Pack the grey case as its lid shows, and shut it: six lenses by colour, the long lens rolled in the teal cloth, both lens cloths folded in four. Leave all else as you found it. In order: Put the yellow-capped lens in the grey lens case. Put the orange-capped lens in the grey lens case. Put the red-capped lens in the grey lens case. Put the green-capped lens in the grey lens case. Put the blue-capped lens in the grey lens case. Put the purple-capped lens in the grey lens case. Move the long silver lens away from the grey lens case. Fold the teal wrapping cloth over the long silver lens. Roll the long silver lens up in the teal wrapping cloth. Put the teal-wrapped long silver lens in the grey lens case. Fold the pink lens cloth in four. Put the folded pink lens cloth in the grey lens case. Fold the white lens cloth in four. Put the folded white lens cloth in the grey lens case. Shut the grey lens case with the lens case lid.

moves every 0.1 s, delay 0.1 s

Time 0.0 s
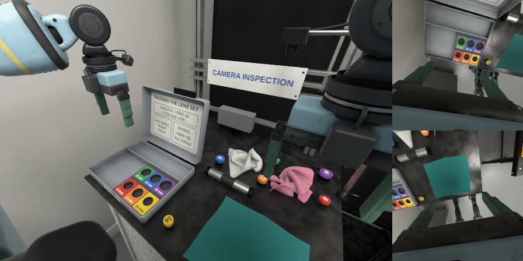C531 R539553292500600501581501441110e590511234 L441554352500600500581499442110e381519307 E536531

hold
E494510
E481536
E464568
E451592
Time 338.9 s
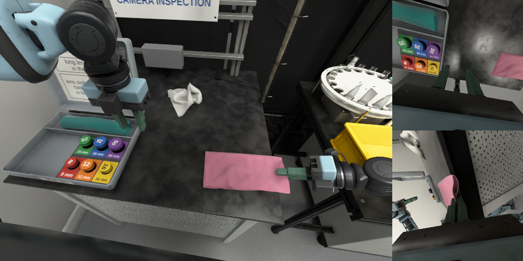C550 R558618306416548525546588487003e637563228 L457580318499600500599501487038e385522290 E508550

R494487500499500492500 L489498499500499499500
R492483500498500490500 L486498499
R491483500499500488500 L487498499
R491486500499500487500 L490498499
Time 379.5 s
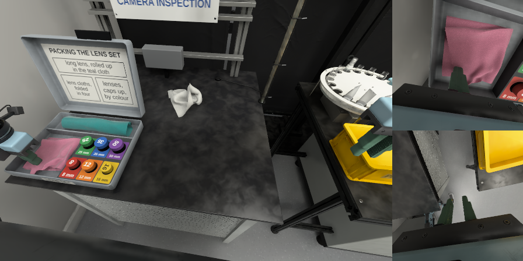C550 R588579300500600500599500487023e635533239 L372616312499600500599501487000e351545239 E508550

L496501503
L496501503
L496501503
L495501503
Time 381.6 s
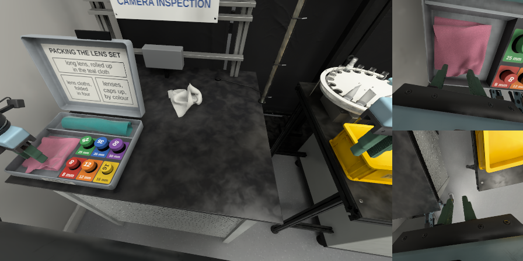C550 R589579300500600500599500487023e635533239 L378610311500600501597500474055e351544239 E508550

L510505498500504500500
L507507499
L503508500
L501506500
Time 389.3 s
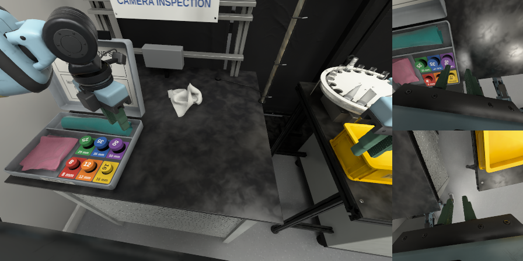C550 R588579300500600500599500487023e635533239 L450584324500600499585500447035e383538292 E508550

L542505512501510500500e536500523
L540504514501511500500e536499520
L536508520500513500500
L532509527500514499500
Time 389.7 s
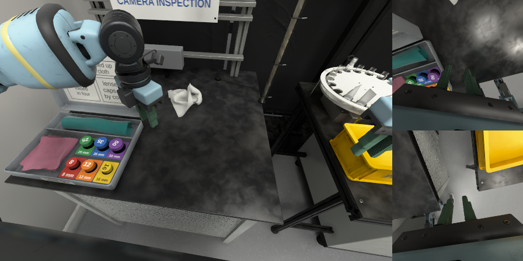C550 R588579300500600500599500487023e635533239 L468587330499600499575500434031e399538301 E508550

L526512532500514499500
L522512536501514500500
L519513538501515500500
L517515538500515500500
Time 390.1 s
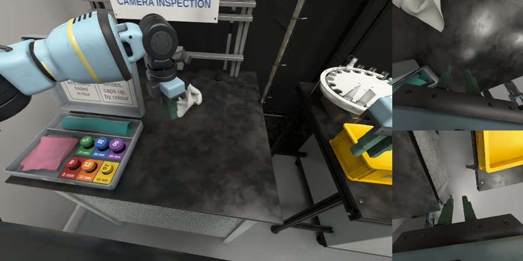C550 R589579300500600500599500487023e635533239 L479592344500600499559500419031e414542306 E508550

L513517538500512500500
L509519538501509499500
L504520534501506499500e529506503
L500519529501503500500
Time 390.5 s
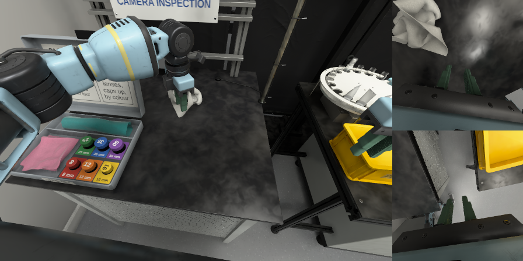C550 R588579300500600500599500487023e635533239 L484599360500600499545499410031e429545309 E508550

L498513521501502500500
L498508513
L499504506
hold
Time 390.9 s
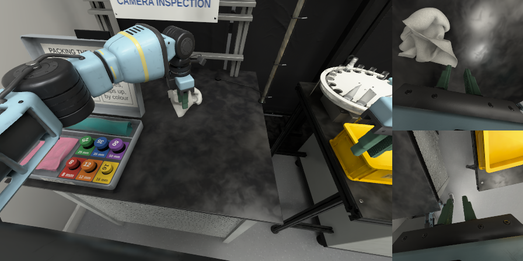C550 R588579300500600500599500487023e635533239 L484604368500600499542499409031e435547309 E508550

hold
hold
L499503501501500500500
L498508502
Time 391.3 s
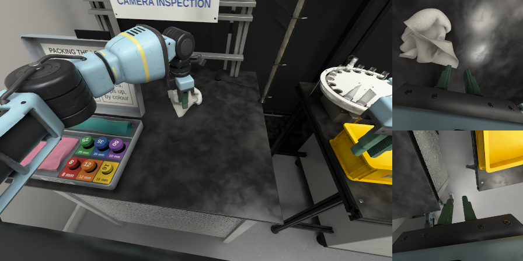C550 R588579300500600500599500487023e635533239 L484605368500600500542500409031e435547309 E508550

L498513503502500501500
L498515504
L498517503502501501500
L498518502
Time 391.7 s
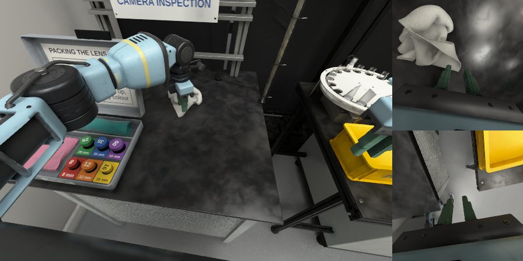C550 R588579300500600500599500487023e635533239 L483611369499600502542503409031e435550308 E508550

L499516501
L500513501
L501510500
L500506500
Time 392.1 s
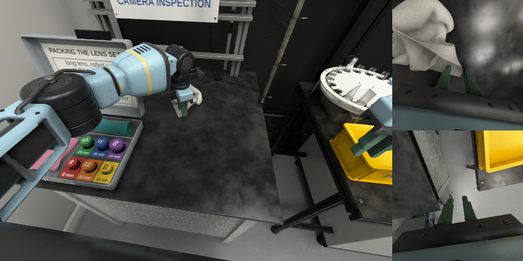C550 R588579300500600500599500487023e635533239 L483617370499600503541503409031e436553308 E508550

hold
hold
L500500500
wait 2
L500501500
L500503500
